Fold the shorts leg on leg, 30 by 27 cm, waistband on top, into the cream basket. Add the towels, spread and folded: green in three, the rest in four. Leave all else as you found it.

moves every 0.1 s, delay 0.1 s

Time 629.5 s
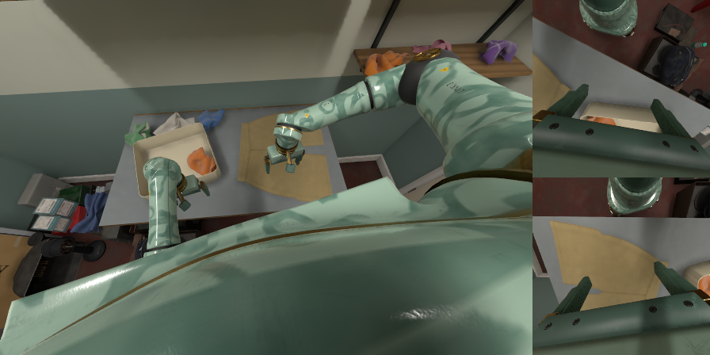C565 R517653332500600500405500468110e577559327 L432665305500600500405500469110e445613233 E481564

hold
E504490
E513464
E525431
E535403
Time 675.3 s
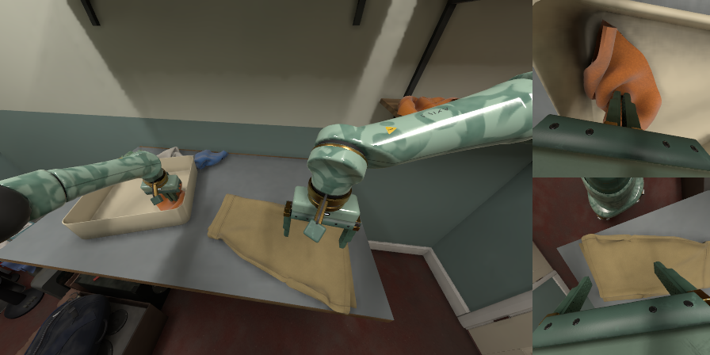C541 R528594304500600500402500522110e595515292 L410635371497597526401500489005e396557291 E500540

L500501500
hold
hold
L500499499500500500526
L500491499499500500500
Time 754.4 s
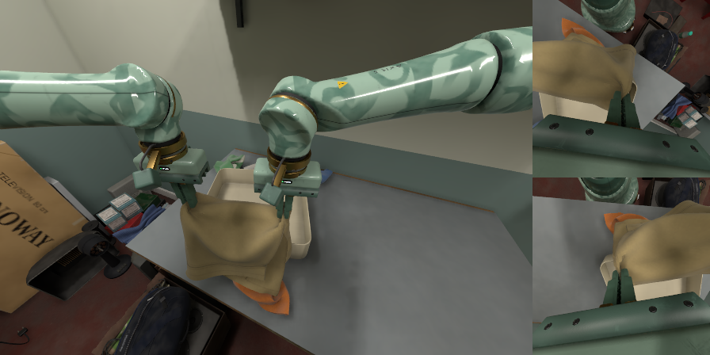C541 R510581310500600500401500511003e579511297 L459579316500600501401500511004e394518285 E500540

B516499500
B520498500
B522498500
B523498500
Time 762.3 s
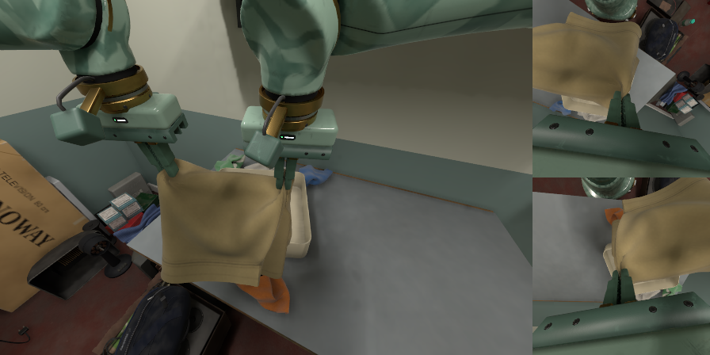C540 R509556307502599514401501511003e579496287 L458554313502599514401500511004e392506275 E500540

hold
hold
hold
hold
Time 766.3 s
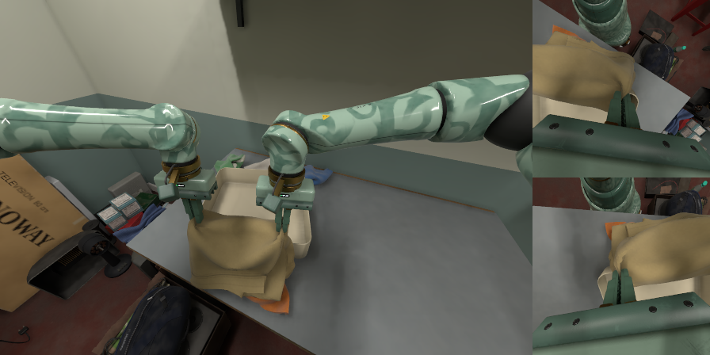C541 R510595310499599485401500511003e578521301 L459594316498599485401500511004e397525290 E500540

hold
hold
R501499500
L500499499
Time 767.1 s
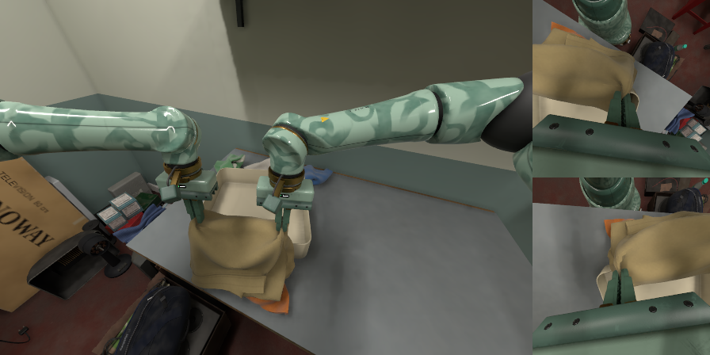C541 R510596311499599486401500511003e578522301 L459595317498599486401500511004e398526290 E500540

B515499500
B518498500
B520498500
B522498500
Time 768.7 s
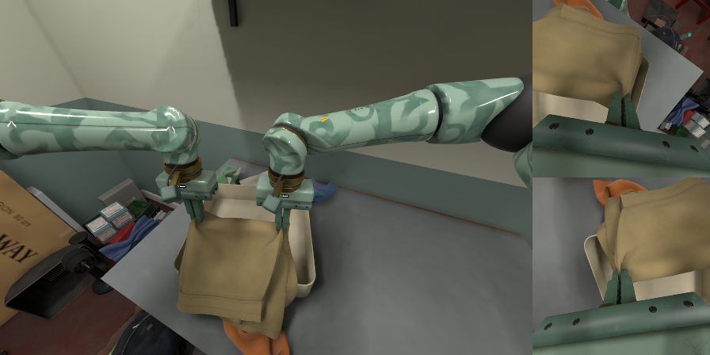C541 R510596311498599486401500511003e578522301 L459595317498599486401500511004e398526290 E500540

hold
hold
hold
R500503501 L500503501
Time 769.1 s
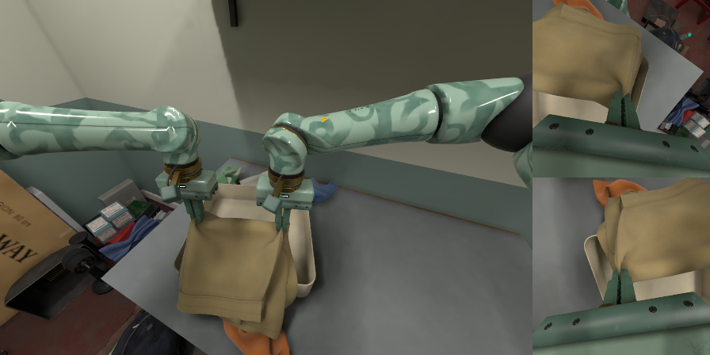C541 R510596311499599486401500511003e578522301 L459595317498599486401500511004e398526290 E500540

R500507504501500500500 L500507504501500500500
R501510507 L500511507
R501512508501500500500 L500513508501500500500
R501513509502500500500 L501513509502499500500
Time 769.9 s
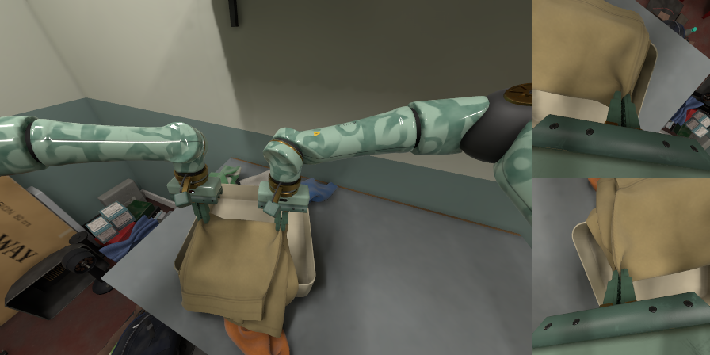C541 R511605318499599489401500511003e577527303 L459604323499599488401500511004e400532293 E500540

R501510511 L500512511502500500500
R501511511502500500500 L500511512502500500500
R501510513502500500500 L501511512502500500500
R501509514502500500500 L501510513503499500500
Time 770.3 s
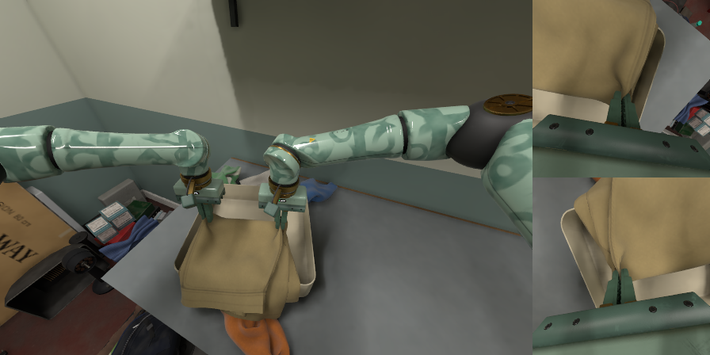C541 R511610323499600491401500511003e575530304 L460610329499600490401500511004e401536295 E500540

R501509512502500500500 L500510512
R500507509 L500507510
R500503507 L500504507501500500500
R500501503501500500500
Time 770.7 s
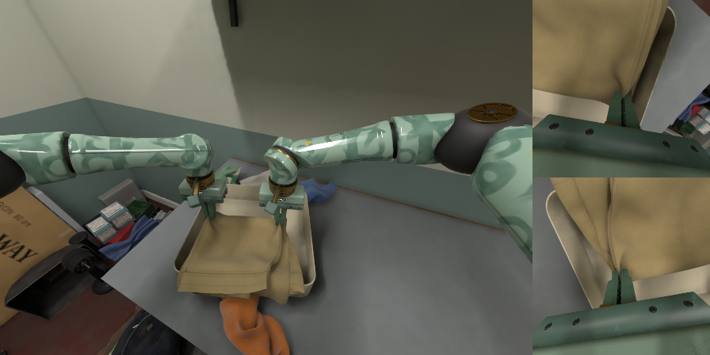C541 R511614328499600492401500511003e573533304 L460614333499600492401500511004e403539296 E500540

L500500500
hold
hold
R501499500
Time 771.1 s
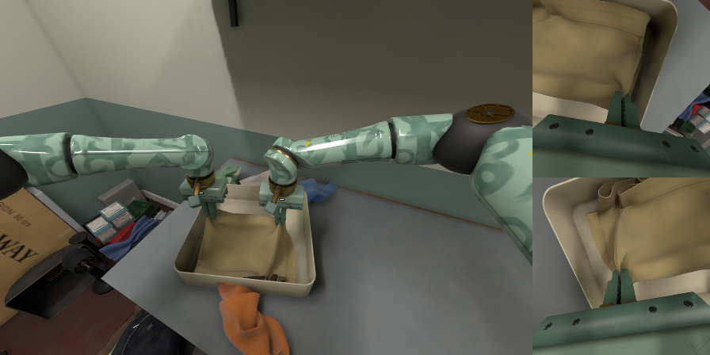C541 R511614328499600493401500511003e573533305 L460614334499600493401500511004e404539296 E500540

hold
hold
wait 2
R500502502 L500501503
R500505506 L501504506501500500500
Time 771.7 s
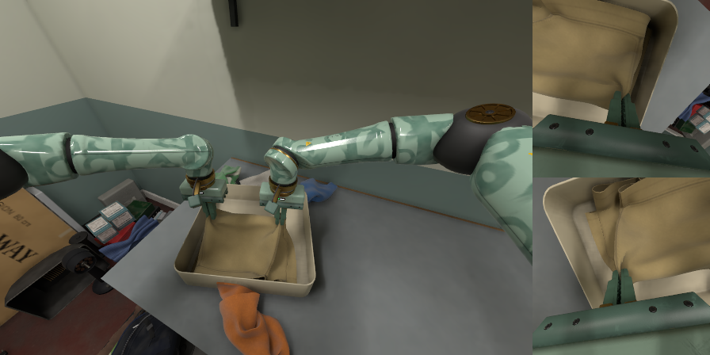C541 R511614329499600493401500511003e573533305 L460614334499600493401500511004e404539296 E500540

R501508510501500500500 L501508510
R501509512 L501509513501500500500
R502509513 L501509513
R502509514501500499500 L501509513502500500500
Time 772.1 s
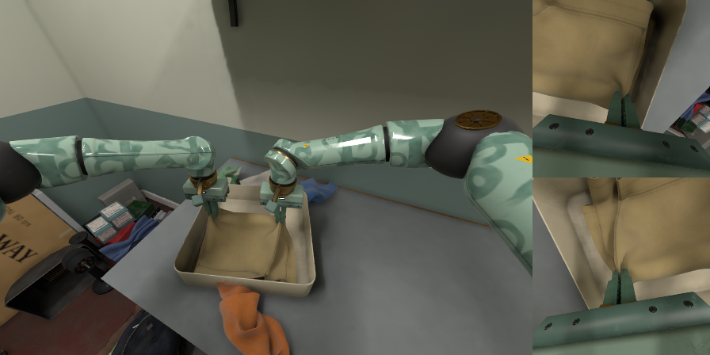C541 R511617332499600494401500511003e571536305 L460617338499600493401500511004e406542298 E500540

R501509514502500499500 L502509514
R501508514 L501509514502500500500
R502508514 L501509514
R502508514502500500500 L501508514502499500500
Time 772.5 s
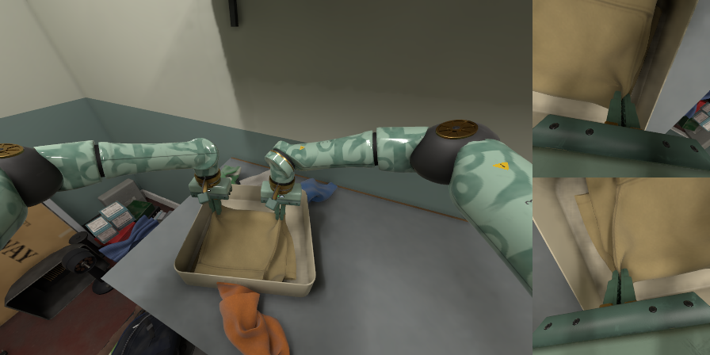C541 R512622339500600495401501511003e568539306 L461621344499600495401500511004e410546300 E500540

R501508514 L501507515
R501508514502499500500 L501507515502500499500
R502507515 L501507515
R502506515502500500500 L502508514502500500500
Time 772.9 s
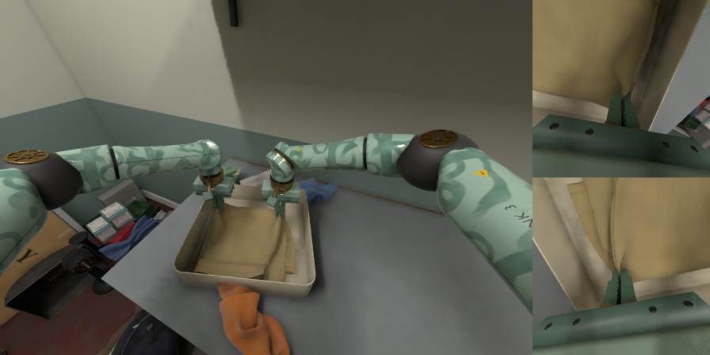C541 R513625345500600497401500511003e565543306 L461625351500600497401500511004e414549301 E500540

R501507515 L502507515
R501506516 L502506515502500500500
R501506516502500500500 L501506516
R502505515 L501506515
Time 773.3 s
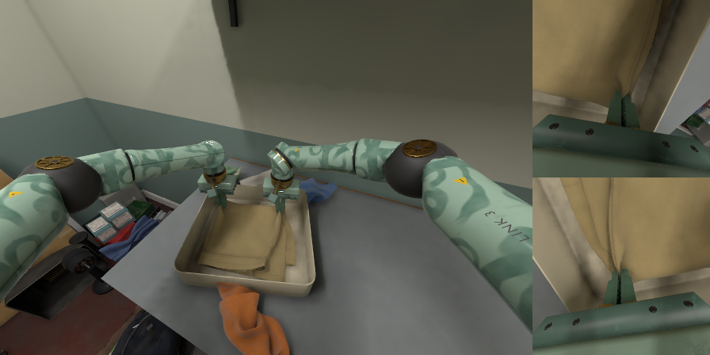C541 R513628351500600498401500511003e561547306 L462628357500600498401500511004e420553303 E500540

R502504511 L501505511502500500500
R501503507501500500500 L501503508
R500500504
hold
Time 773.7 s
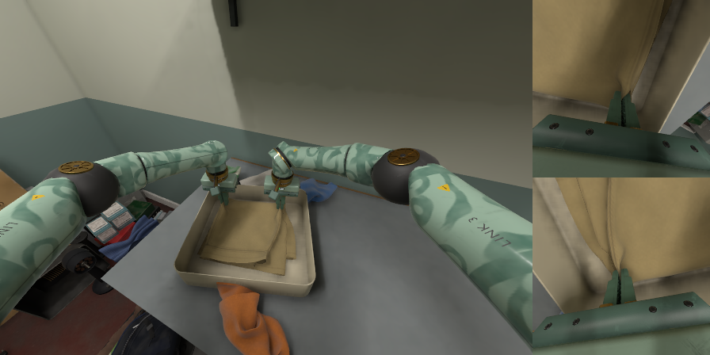C541 R514631357500600499401500511003e557550306 L462631363500600500401500511004e425556304 E500540

hold
R500500499
L500500500
R501503499 L499503500
R501507500501500500500 L499507500500499500500
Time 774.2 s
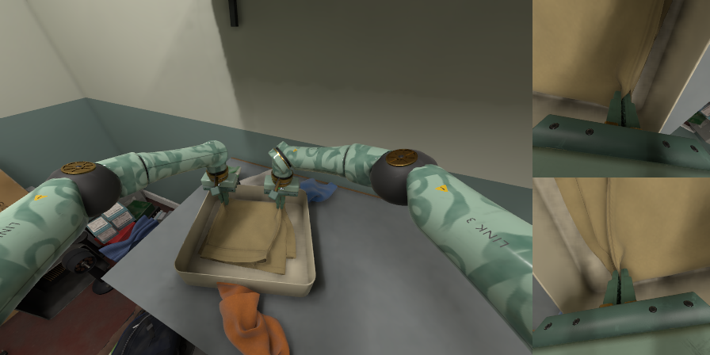C541 R514631358500600500401500511003e557550306 L462631363500600500401500511004e425556304 E500540

R501509500 L498508500
R501507499 L498508500
R501504499 L499505499500500501500
L500501499
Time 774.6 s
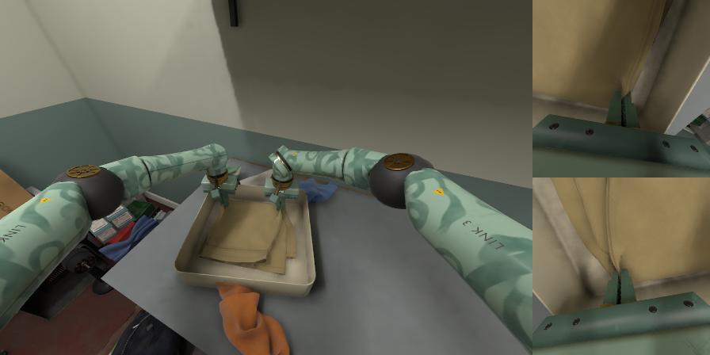C541 R514635358500600500401500511003e557552306 L462634364500600500401500511004e426558303 E500540

hold
R500499500
R500499500500500500534 L499500500500500500533
hold
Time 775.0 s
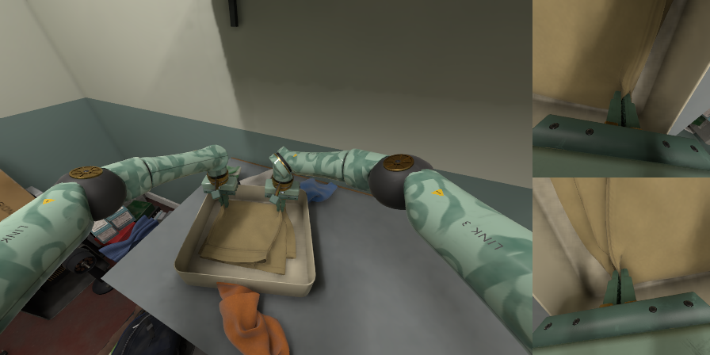C541 R514635358500600500401500511003e557553306 L462635364500600500401500511004e426558304 E500540

hold
L501499499
hold
hold
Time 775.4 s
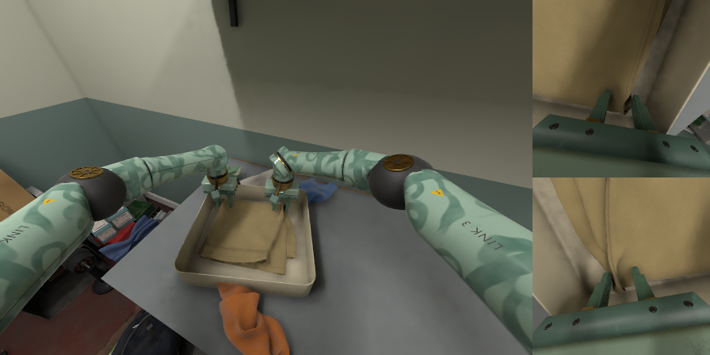C541 R514635358500600500401500511037e557553306 L462635364500600500401500511037e426558304 E500540

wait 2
R500498499 L500498499
R502492499 L498493499
R503485499 L496486499499500499500
R502476498 L497477498
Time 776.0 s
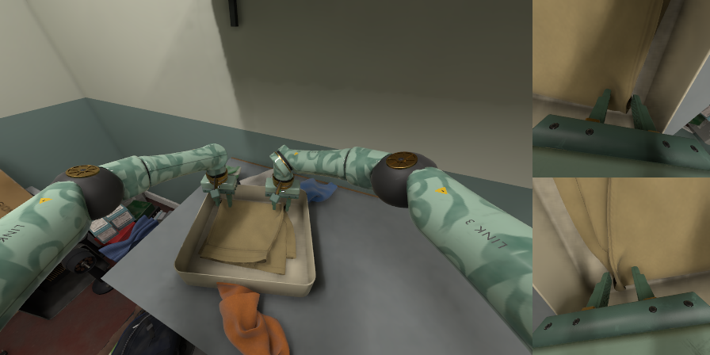C541 R515633358500600500401500511037e558552306 L461633363500600500401500511037e426558303 E500540

R501470496499500499500 L498470497500500500500
R500468495 L499468495
R499471493 L499470494e490479499
R499474490 L499474491e489480498
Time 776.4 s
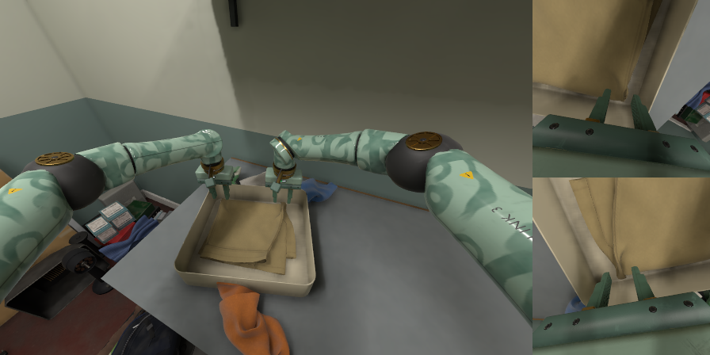C541 R515622357501600500401501511037e561543306 L460622362500600500401500511037e421551303 E500540

R499477487 L499476487
R500478482 L499477482
R500479477 L499479478
R500481473 L499481473
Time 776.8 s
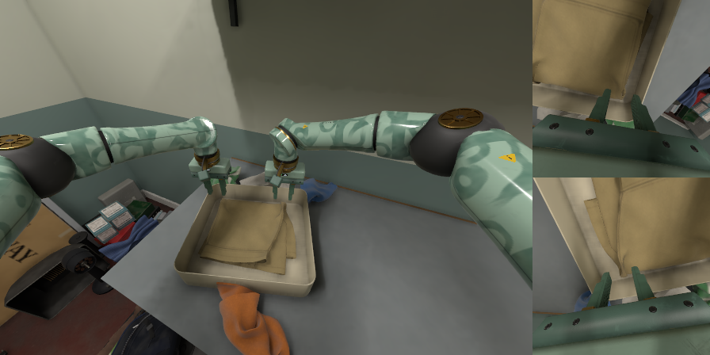C541 R515610350501600500401501511037e566535305 L460610356500600500401500511037e415543301 E500540

R501483470 L499482470
R501485466 L499484466
R501488464 L500487465
R501492470 L500491471
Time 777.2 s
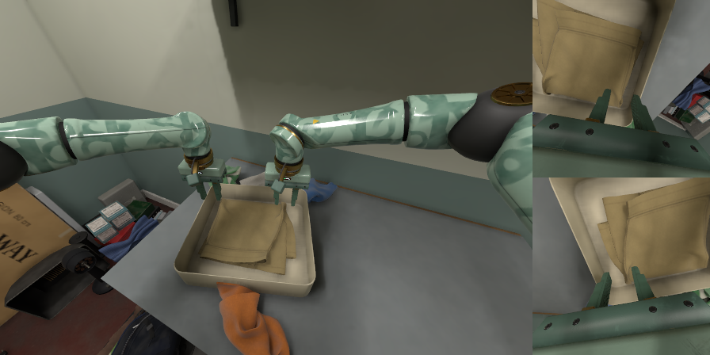C541 R515603336501600501401501511037e574527303 L459603343500600500401500510037e405536297 E500540

R501495480 L499495480
R500498490 L500498490
hold
hold
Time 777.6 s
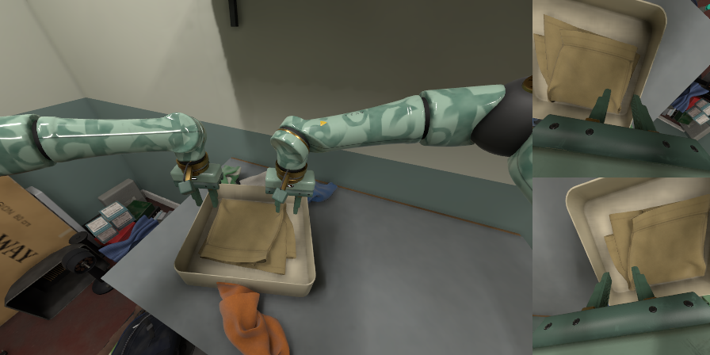C541 R515601329501600501401501511037e578524302 L459601335500600500401500510037e401533294 E500540

hold
R502506496500500499463
R504513492
R506519490499500498500
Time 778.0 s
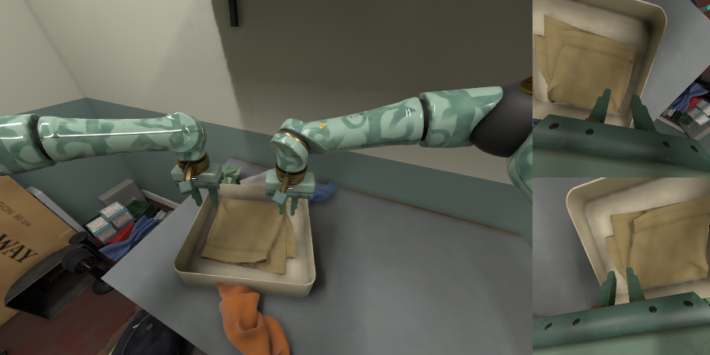C541 R516603328502600500401502511004e578524302 L459601336500600500401500510037e401533294 E500540

R508524488499500496500
R507526488499500496500
R506527489499500496500
R505527492500500496500
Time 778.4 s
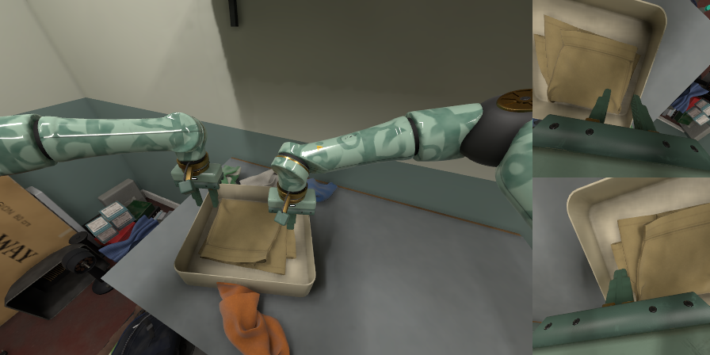C541 R519614324506600499401507511000e578528303 L459601336500600500401500510037e401533294 E500540

R504527493500500496500
R503527495500500496500
R502527497500500497500
R501528498
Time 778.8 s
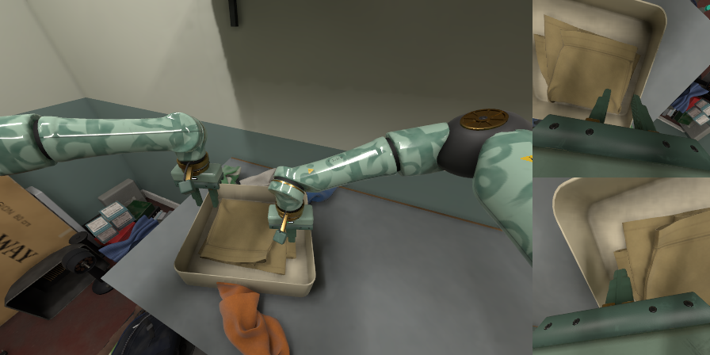C541 R520626321513599498401513510000e574535305 L459601336500600500401500510037e401533294 E500540

R501527500
R500521500500500500500
R500513499
R500506499
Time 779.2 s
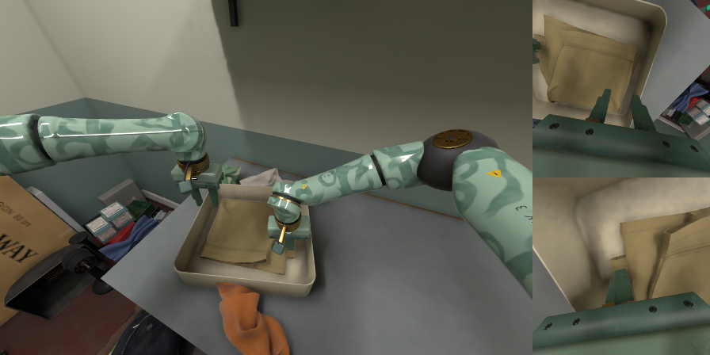C541 R520637321513599498402514511000e571542306 L459601336500600500401500510037e401533294 E500540

hold
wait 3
R500500500
R500501500
R500501499
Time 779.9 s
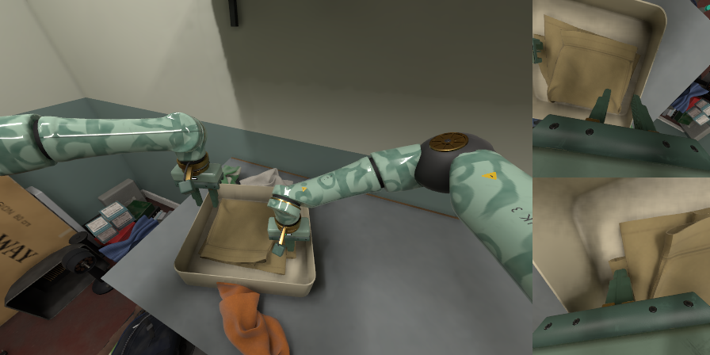C541 R520638321513599498401513511000e571543306 L459601336500600500401500510037e401533294 E500540

R501501499
R501501499
hold
R500501500
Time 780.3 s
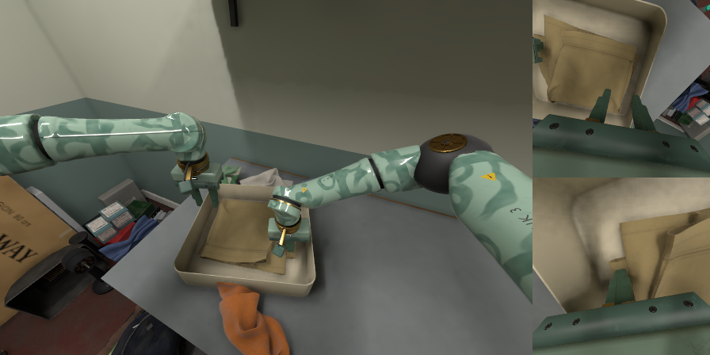C541 R521638321513599498401513511000e571544306 L459601336500600500401500510037e401533294 E500540

hold
R500501499
R500501499
R500501499
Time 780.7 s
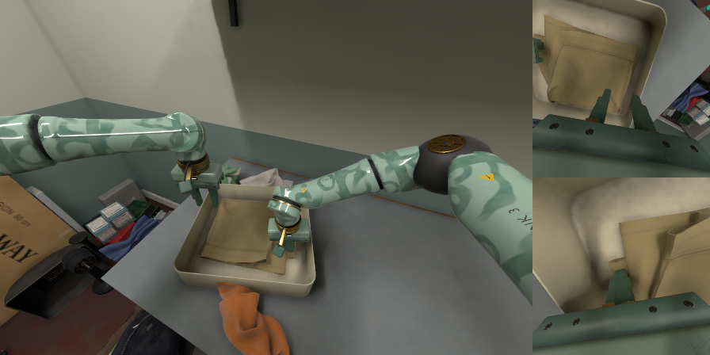C541 R521639321513599498401513511000e571544306 L459601336500600500401500510037e401533294 E500540

R500501499
hold
hold
R500500500
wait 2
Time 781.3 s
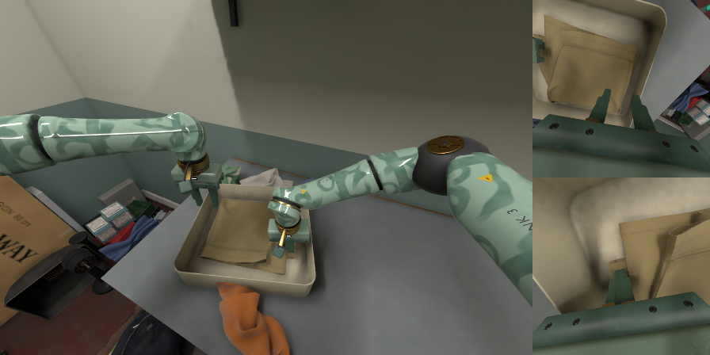C541 R521639321513599498401513511000e571544306 L459601336500600500401500510037e401533294 E500540

hold
R501500499
hold
R500501500
R500501500
R500501499
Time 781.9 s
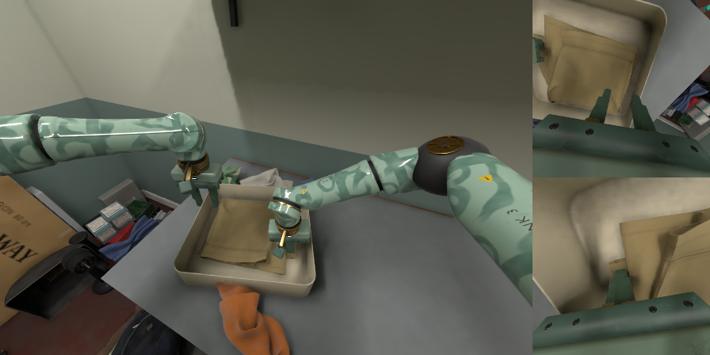C541 R521640321513599498401513511000e571545306 L459601336500600500401500510037e401533294 E500540

R500501499
R500501500
R500501500
hold
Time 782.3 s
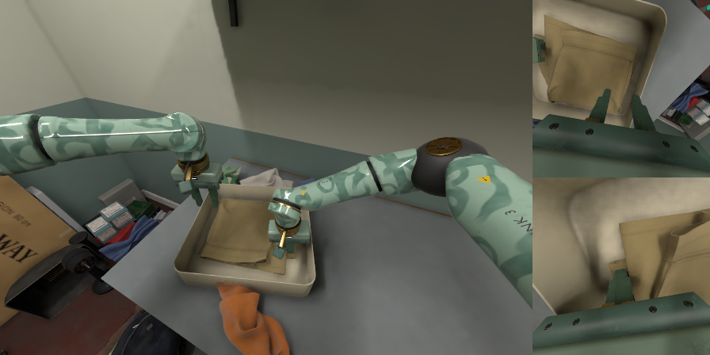C541 R521641321513599498401513511000e571545306 L459601336500600500401500510037e401533294 E500540

R501501499
R501501498
R500501497
R500501495
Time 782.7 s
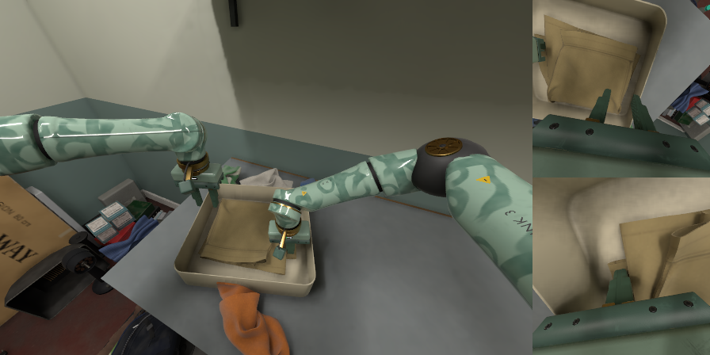C541 R521641320513599498401513511000e571545306 L459601336500600500401500510037e401533294 E500540

R499501494
R500501493
R500501492
R500501492
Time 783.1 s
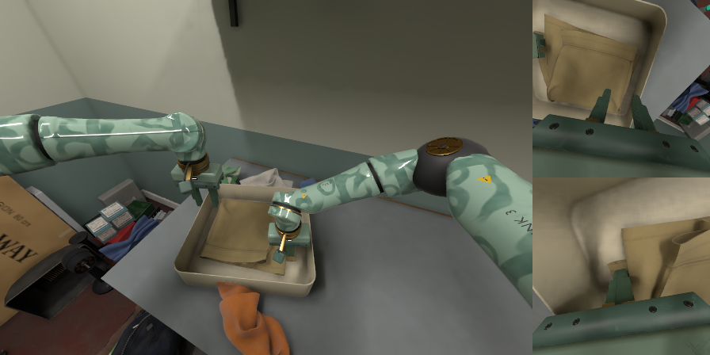C541 R521641318513599498401513511000e571545306 L459601336500600500401500510037e401533294 E500540

R499501492
R499501492
R499501492
R500501492
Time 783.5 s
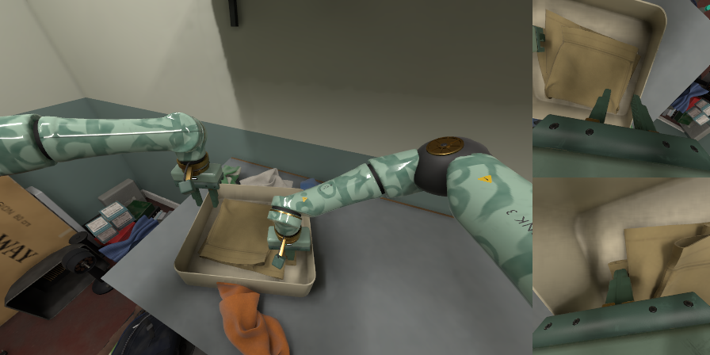C541 R520641315513599498401513511000e571545306 L459601336500600500401500510037e401533294 E500540

R500501493
R500501493
R500501494
R500501496
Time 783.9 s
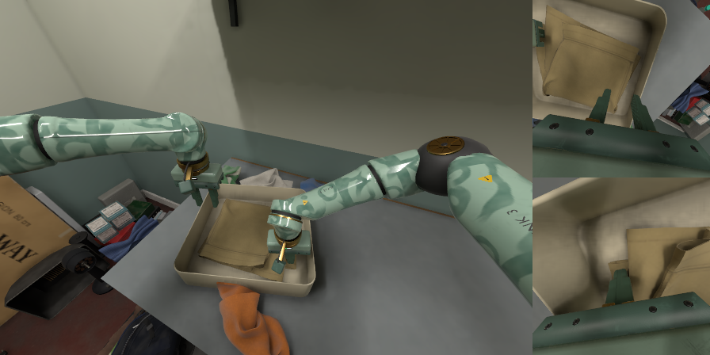C541 R520641313513599498401513511000e572545306 L459601336500600500401500510037e401533294 E500540

R500501497
hold
hold
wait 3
R499491499500500500540
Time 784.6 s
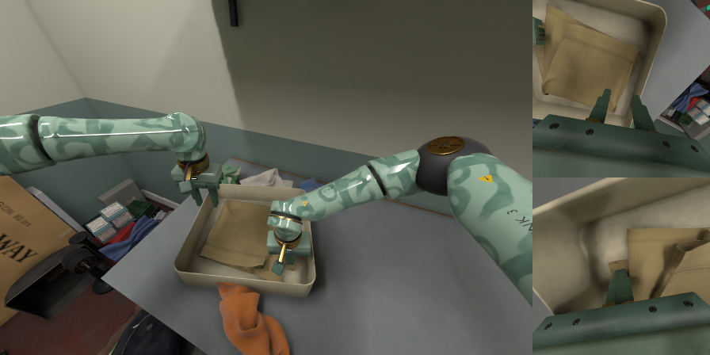C541 R520641312513599498401513511000e571545306 L459601336500600500401500510037e401533294 E500540

R498479499500500500540
R498467499500500500540
R499460499499500500524
R500456499500502502500
